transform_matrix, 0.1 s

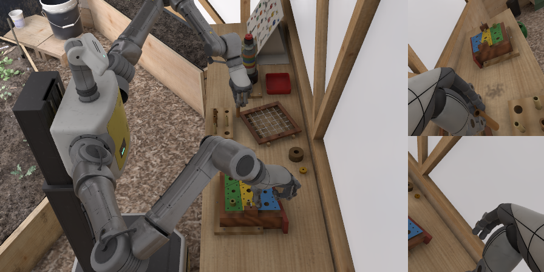R 613 -383 342, 0 0 -100, 94 34 0, 66, tips 12 10 134, 25 92 135, 7 92 135, -11 43 71. L 539 247 154, -2 3 -100, -43 90 3, 7, tips 16 -38 134, 26 -61 135, 7 -61 135, -11 -45 61. Base. Camera 517 -1117 1268, -7 73 -69, 100 3 -7
right matrix: -0.344 0.939 -0.003 0.613 0.939 0.345 0.002 -0.383 0.003 -0.002 -1.000 0.342; gripper: 0.066; thumb: 0.012 0.010 0.134; index: 0.025 0.092 0.135; middle: 0.007 0.092 0.135; ring: -0.011 0.043 0.071
left matrix: -0.904 -0.428 -0.015 0.539 -0.428 0.903 0.025 0.247 0.003 0.029 -1.000 0.154; gripper: 0.007; thumb: 0.016 -0.038 0.134; index: 0.026 -0.061 0.135; middle: 0.007 -0.061 0.135; ring: -0.011 -0.045 0.061
base: 0.000 0.000 0.000

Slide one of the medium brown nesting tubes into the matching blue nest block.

right matrix: -0.345 0.939 -0.002 0.613 0.939 0.345 0.003 -0.383 0.004 -0.001 -1.000 0.342; ring: -0.011 0.044 0.071
left matrix: -0.903 -0.429 -0.018 0.568 -0.429 0.903 0.035 0.189 0.002 0.039 -0.999 0.158; gripper: 0.000; thumb: 0.017 -0.047 0.131; index: 0.025 -0.056 0.133; middle: 0.007 -0.057 0.133; ring: -0.011 -0.046 0.060
